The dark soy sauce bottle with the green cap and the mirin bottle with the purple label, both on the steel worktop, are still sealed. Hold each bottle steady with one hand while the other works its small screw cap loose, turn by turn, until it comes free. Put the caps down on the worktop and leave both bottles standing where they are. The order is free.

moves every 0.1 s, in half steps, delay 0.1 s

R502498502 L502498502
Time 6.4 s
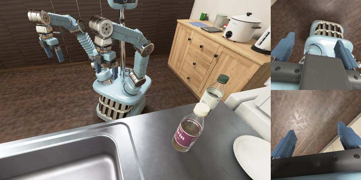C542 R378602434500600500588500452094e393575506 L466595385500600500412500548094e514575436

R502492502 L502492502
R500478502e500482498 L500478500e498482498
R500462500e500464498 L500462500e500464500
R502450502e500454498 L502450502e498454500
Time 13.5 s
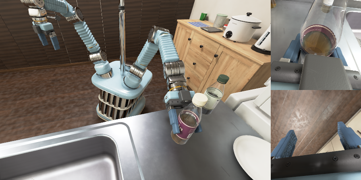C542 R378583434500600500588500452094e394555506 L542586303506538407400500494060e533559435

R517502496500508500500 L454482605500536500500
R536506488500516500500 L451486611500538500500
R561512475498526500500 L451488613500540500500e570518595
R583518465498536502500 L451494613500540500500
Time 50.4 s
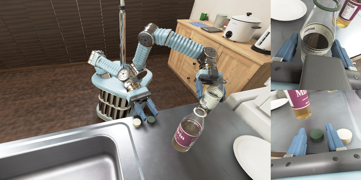C542 R519601327545519413411500454045e439599438 L582589343485537408401500517078e519557432

R468450571500500500540e433442526 L530466568500502500516
R468454569500500500540 L535468560
R471458563500500500540 L532472556
R477472544 L512476554e497504490
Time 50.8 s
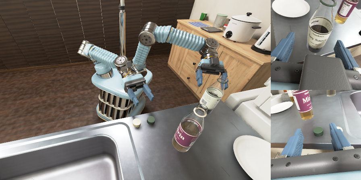C542 R512592340545519413411500454068e425586444 L587583356484537408401500517094e520557434

R485482526 L494478552e480504482
R493492511 L483484542
L484488532500500500500
L488492519
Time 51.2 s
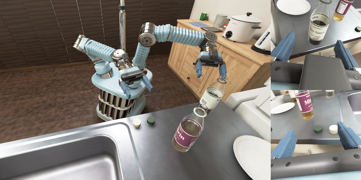C542 R509588346545519413411500454094e419581447 L587579366484537408401500517094e517557432

L495494507
hold
hold
hold
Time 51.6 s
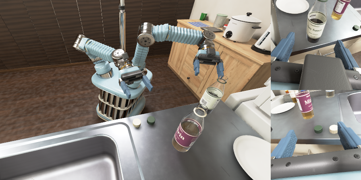C542 R509588346545519413411500454094e419581447 L586578369484537409401500517094e516557431

hold
hold
hold
hold
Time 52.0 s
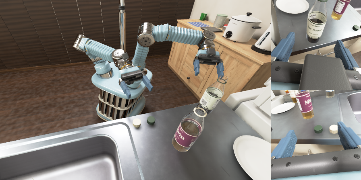C542 R509588346545519413411500454094e419581447 L586578369484537409401500517094e516557431

hold
hold
hold
hold
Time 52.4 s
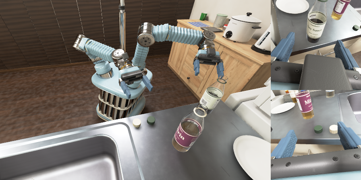C542 R509588346545519413411500454094e419581447 L586578369484537409401500517094e516557431

done
